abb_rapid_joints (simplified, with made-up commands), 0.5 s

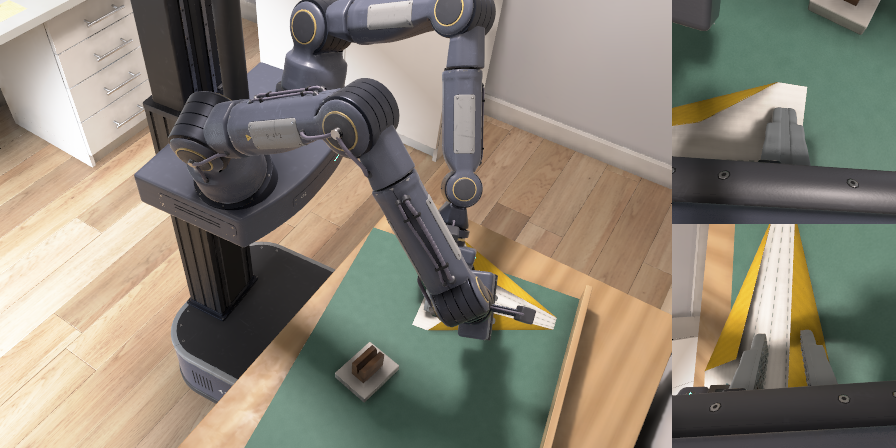R joints -7 63 -31 74 59 58 120, 601 -134 55, 14 62 -77, 27 -77 -57, 30. L joints -15 70 10 86 40 14 78, 500 -161 31, 11 -67 -74, -99 -17 0, 0. Torso joints 541. Base. Camera 687 -889 1039, -32 60 -74, 87 49 1
T_ROB_R: MoveAbsJ [-7.4,62.7,-30.8,74.4,59.1,57.5,120.2], v10, fine, tool0;
T_ROB_R: g_MoveTo 30.0;
T_ROB_L: MoveAbsJ [-14.8,69.9,10.4,86.1,39.9,14.4,77.7], v10, fine, tool0;
T_ROB_L: g_MoveTo 0.0;
Set_torso [541.2];
Set_base [0.0,0.0,0.0];

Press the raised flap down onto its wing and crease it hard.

T_ROB_R: MoveAbsJ [-6.2,72.0,-30.2,58.4,58.2,60.0,128.5], v150, fine, tool0;
T_ROB_L: MoveAbsJ [-15.1,70.9,10.0,85.4,39.8,14.2,77.8], v10, fine, tool0;
